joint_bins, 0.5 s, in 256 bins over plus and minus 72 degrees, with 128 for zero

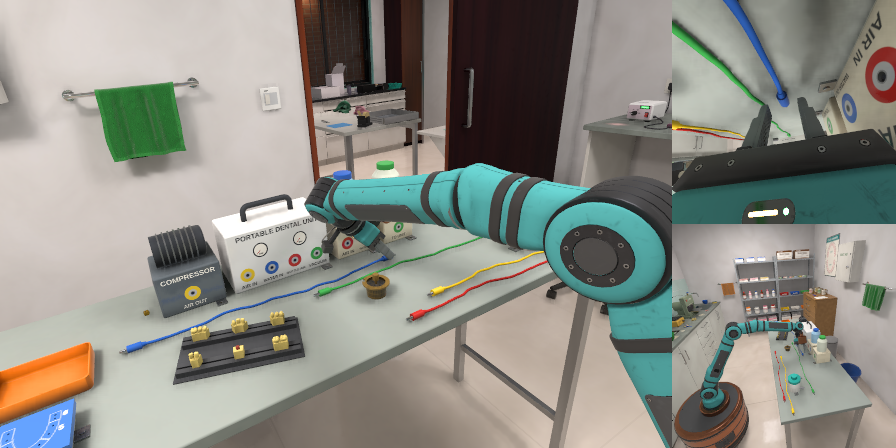R joints -25 27 76 -39 86 106, 879 221 30, 17 -62 -77, 97 25 0, 38. Camera 37 513 496, 90 -19 -39, -24 -97 -8

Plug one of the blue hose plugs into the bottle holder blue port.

128 128 129 128 127 128 0
